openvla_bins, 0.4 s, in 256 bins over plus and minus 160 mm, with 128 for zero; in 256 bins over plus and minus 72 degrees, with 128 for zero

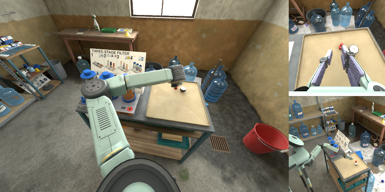R 210 -92 731, 23 4 97, 95 23 -23, 27. Camera 557, 0 -71 -70

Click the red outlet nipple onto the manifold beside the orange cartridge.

149 121 147 129 131 130 56
